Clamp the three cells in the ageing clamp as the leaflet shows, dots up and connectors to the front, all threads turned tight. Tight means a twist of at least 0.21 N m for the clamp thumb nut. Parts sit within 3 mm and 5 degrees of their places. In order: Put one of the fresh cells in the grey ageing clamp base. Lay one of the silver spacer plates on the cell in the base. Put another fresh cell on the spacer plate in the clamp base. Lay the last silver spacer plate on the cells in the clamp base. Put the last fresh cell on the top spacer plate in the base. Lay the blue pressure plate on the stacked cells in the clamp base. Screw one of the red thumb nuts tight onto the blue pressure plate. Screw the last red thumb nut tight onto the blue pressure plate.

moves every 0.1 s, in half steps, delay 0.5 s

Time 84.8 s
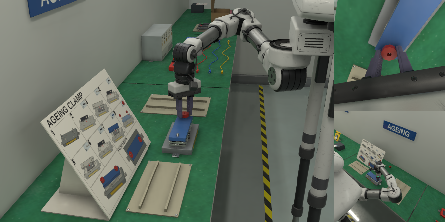C523 R512646580500600500406500467030e572572646

hold
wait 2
R500500500500500500514
hold
hold
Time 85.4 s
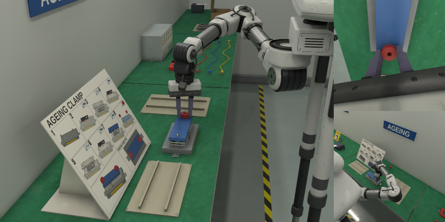C523 R512646580500600500401500489030e572571646

hold
hold
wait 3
R500476500500494500500e500522508
R496456501500484500506e500530511
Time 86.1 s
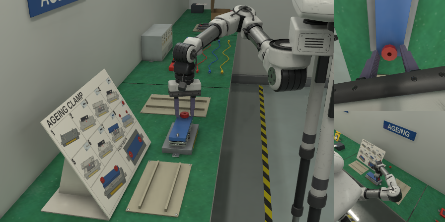C523 R512646580500600500401500489044e572572646

R487462504500456500500
R477482509500428500500
R473494510500412500500
R472498512500408500500
R470500510500406500500
R470500510499406501500
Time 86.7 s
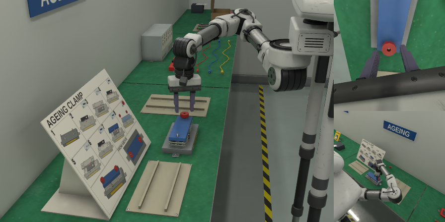C523 R510639581500600500405500468044e572576647

R470500510499406501500
R470500513501406501500
R470500510501406501500
R470500510500406500500
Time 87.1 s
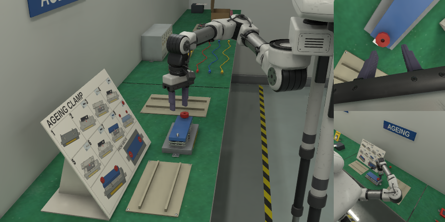C523 R505639583500600500438500422050e568582648

R472500512500406500500
R472500512499406501500
R472500512500406503500
R470500510501406501500
